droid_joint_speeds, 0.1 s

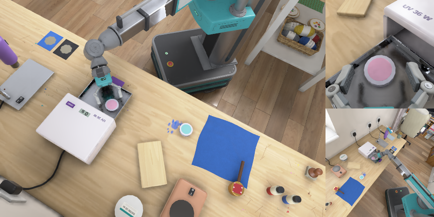R joints -30 133 112 62 -69 101, 663 532 52, -9 89 -44, 99 10 0, 70. Torso joints 439. Camera 643 918 827, -19 -36 -91, -96 28 9

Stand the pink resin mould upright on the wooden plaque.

[-0.05, 0.005, 0.006, -0.30, -0.01, 0.11, 0.00, 0.000]
